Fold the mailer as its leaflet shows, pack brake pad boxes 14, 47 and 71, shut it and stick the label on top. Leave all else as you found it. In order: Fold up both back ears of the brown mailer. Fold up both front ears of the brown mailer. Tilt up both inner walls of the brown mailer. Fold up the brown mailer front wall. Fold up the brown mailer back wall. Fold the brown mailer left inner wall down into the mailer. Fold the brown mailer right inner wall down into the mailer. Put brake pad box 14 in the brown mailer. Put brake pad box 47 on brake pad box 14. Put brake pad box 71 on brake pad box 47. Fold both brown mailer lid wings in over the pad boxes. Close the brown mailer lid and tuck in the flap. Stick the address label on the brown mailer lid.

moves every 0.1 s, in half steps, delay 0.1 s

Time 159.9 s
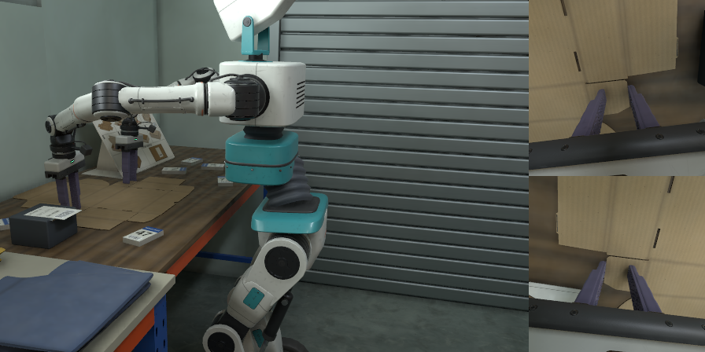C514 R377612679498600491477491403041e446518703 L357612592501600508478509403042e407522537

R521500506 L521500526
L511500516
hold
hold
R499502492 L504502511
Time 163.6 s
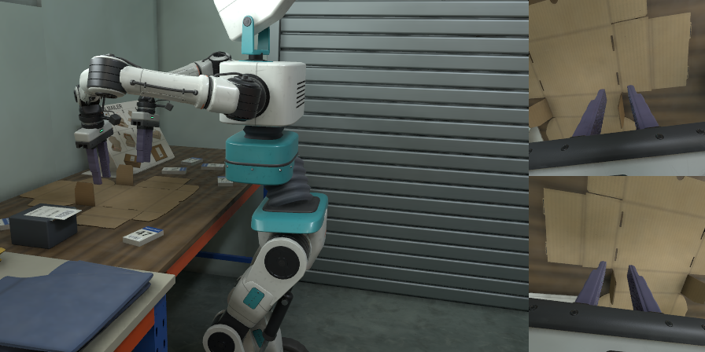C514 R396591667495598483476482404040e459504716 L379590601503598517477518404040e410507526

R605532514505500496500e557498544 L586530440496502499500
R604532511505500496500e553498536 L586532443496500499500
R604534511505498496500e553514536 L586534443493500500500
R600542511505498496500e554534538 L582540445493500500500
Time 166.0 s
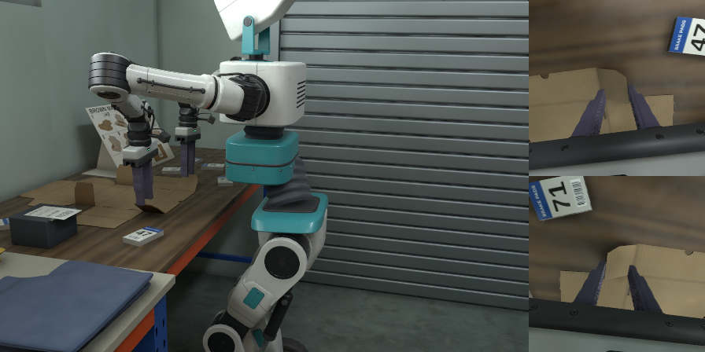C514 R433599664498600492476492403042e474508728 L413599587502600508477508403043e415506510

R482478428485498504500 L517478573515502496500e489492532
R481494423475498506500 L519494577525502494500e492514514
R481516423470500507500 L518516576529500492500e492528504
R482536431468500506500 L515536569530500490500
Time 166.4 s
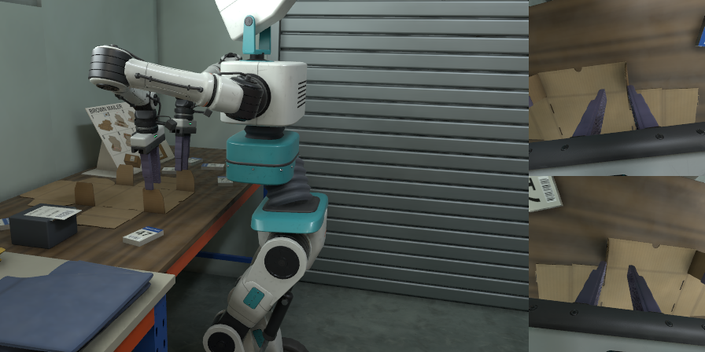C514 R429592649495598483477482405039e468505724 L417592601504598518476519405040e413502518

R487556448471498505500 L513556552529500492500
R487556458470500507500 L509558544530500493500
R493542472473500509500 L507542528528500496500
R496538485477500507500e521534516 L505538514522500497500
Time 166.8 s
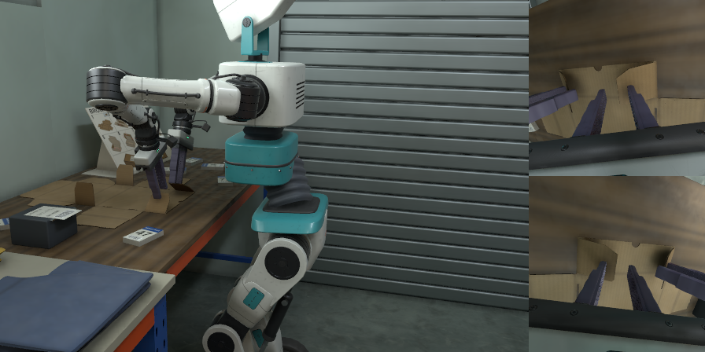C514 R426603638491592462478461411040e467515725 L420603612510592538478539411040e412513517

R498526493486500502500 L501526506512500497500
R498506499 L499506502
R501480506506500499500 L498480496496500502500
R503458512511500498500 L496458489490500503500
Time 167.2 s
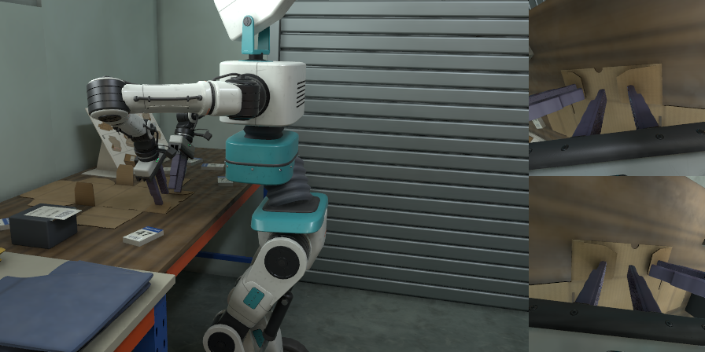C514 R426606637489589455479454414040e470520727 L420606613511589545479546414040e413519513

R506446522518500496500 L493444477482500504500
R508442536525500494500 L491442463475500506500
R505440556525500494500 L479442449475500506500
R500444573522500494500 L467444435476500505500e517450481
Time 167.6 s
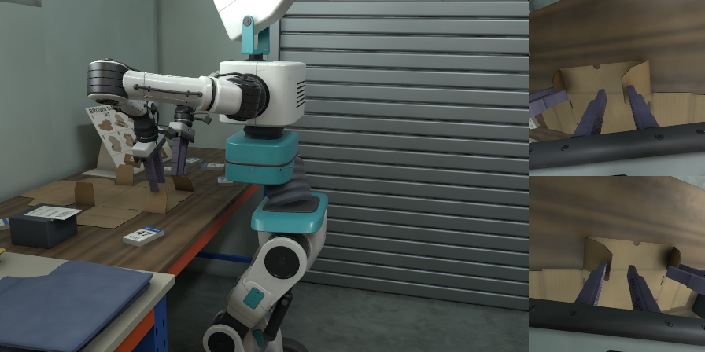C514 R427594644492595469477468408040e470511726 L418594607507595531477532408040e413510514

R491464594519500495500e536472515 L449462421479500504500e523468467
R482486612516500495500e543488520 L432486411485500504500e525490454
R476506617512500497500e543508523 L423506406489500502500
R472520617510500497500e538512519 L421520409490502503500
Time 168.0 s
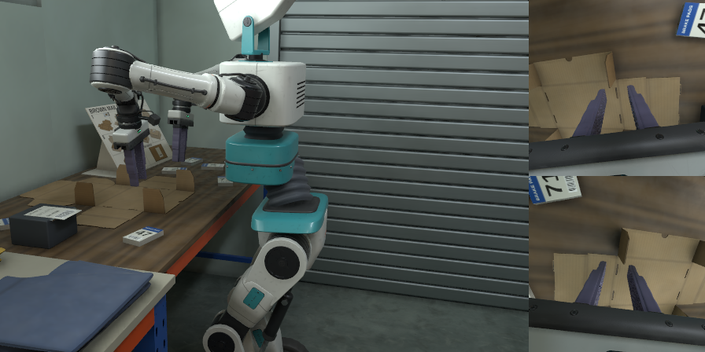C514 R425587665495598482476481405040e478506730 L405587589504598519477519405040e418503507

R468532614510500497500 L420532414490500503500
R463542608508500499500 L419542421492500501500
R460562595508500499500 L421560435493500502500
R462576577 L430578450493500502500e486524515
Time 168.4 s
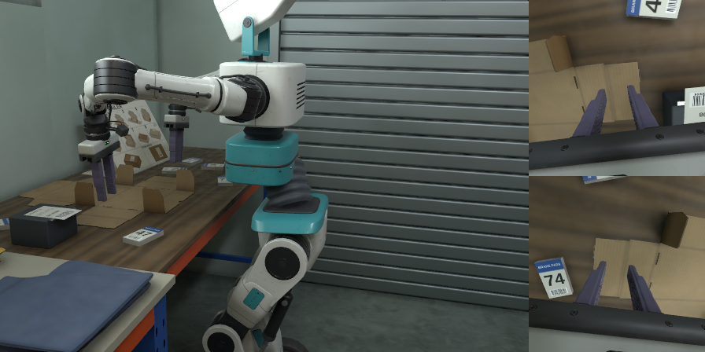C514 R417596690497599487476487404040e484510733 L388595570504599513476513404040e422508499

R474576541506500499500 L458578476e483526519
R489568512 L485566496e486528515
R497546498 L499546504e492516511
R500524497 L500524503e496510505
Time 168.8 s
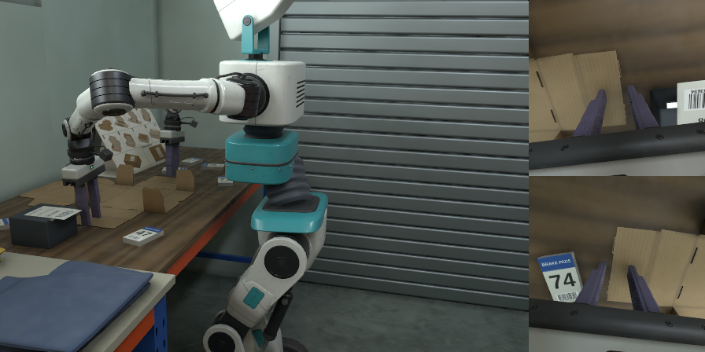C514 R413611698498599490476490403040e479514731 L380611566504599510476511404040e419514502

R498508499 L500508503
hold
L500506503500500500500
hold
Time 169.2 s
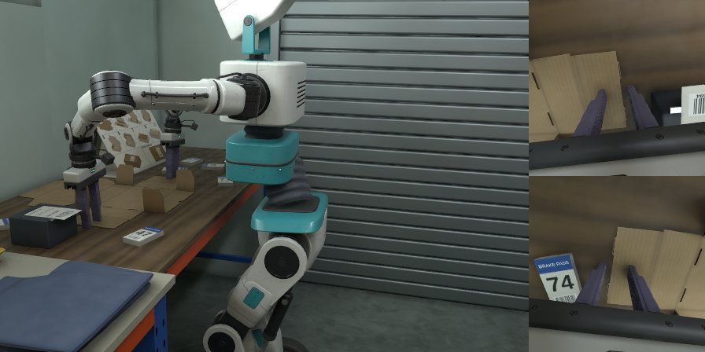C514 R413612698498600490476490403040e478516731 L380612566502599510476510403040e418515503

hold
R495506481 L504506521
R491504466 L506504535
R491502468 L507502533
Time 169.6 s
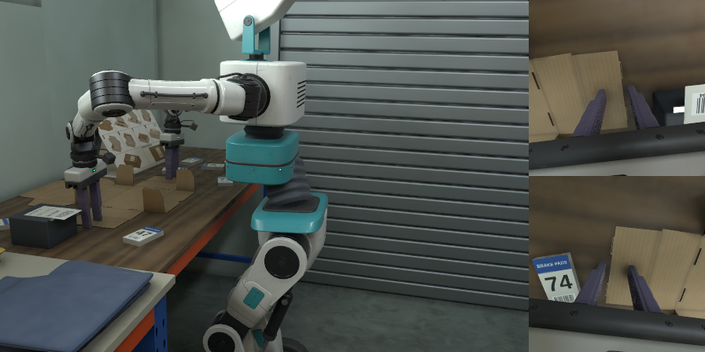C514 R412612696498600491476491403041e477515730 L381612567502600509476509403042e418515504

R495500484 L504500518
R496492485 L505492516
R496482485 L504482518
R495470481 L504470521
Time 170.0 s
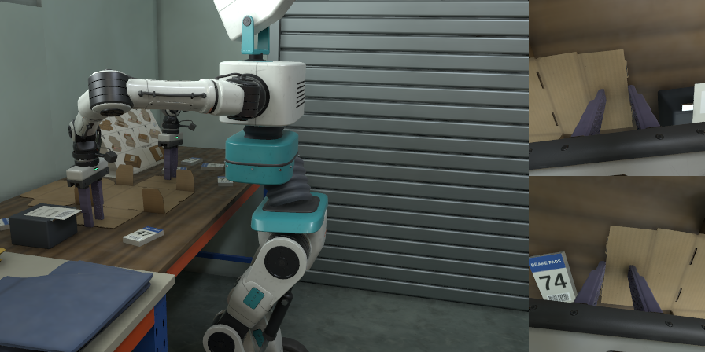C514 R412612695498600492476492403042e475515730 L381612569502600508476508403042e417515506

R494462475 L506460525
R493456467 L509454534
R490454457 L512454544
R487458445493498502500 L513458555
